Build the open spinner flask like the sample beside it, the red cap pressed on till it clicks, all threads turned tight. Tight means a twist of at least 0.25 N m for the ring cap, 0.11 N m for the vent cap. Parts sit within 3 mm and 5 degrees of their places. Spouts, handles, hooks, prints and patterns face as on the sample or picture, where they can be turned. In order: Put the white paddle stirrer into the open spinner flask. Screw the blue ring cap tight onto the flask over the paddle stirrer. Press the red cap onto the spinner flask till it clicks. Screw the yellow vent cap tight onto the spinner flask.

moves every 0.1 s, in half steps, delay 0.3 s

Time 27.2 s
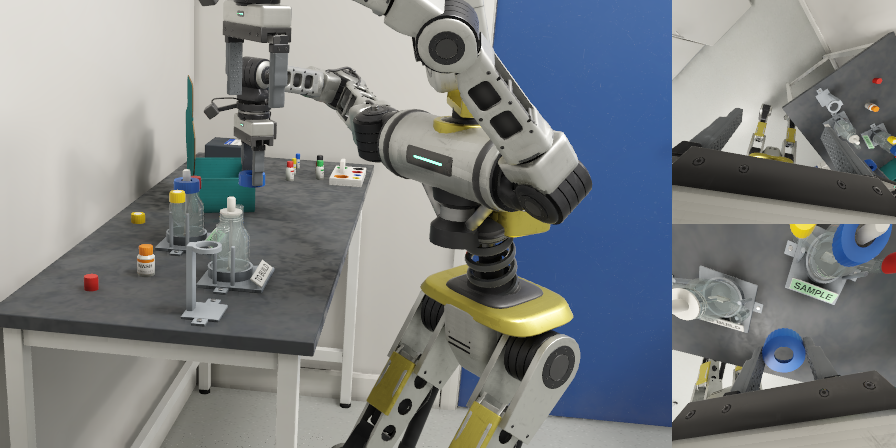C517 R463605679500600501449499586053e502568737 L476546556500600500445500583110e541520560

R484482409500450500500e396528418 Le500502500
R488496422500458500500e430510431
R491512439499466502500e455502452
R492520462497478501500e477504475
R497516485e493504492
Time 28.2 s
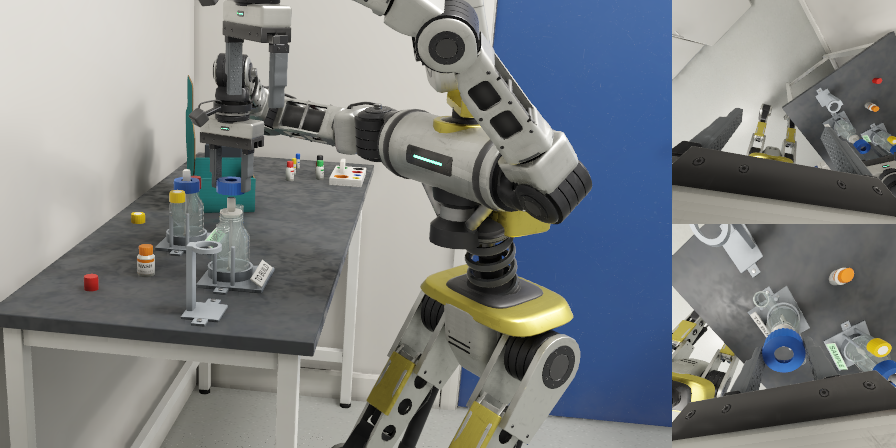C517 R458602649500600500409500542053e469576714 L476546556500600500445500583110e541520559

R501520498
R501542498
R501550498498500499500
R503546499
R502536501
R499524502500504500500
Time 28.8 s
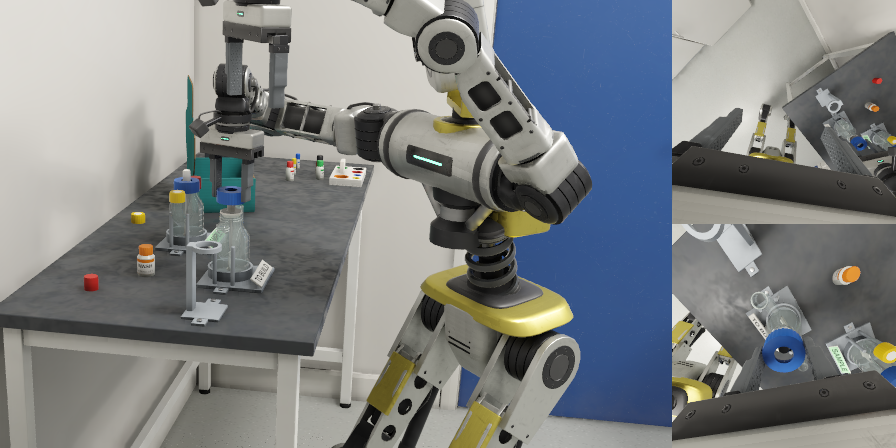C517 R458610649500600500409500542053e470578716 L476546556500600500445500583110e541520560

R498512499500526500500
R500504500500552500500
R500504500500578500500
R500504500500596500500
R500504500500602500500
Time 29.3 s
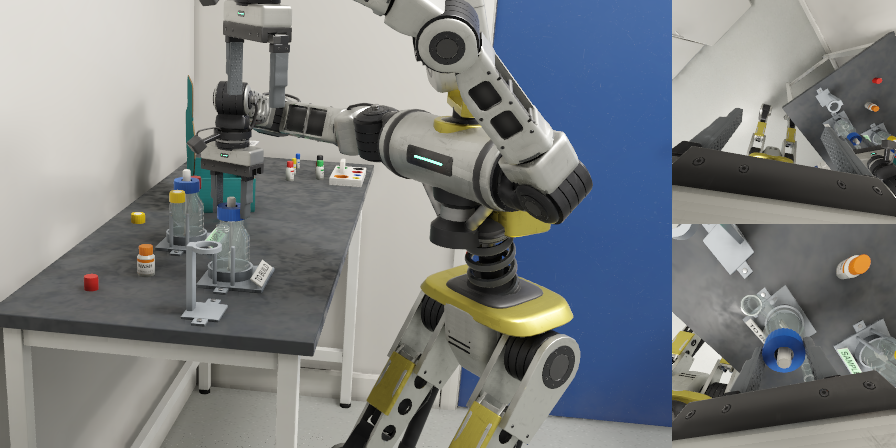C517 R458615649500600499419501559053e472578718 L476546556500600500445500583110e541520559

R500504500500602500500
R500504500501604498500
R500504500501604498500
R500504500500604500500e499494502
R500504500500604500500
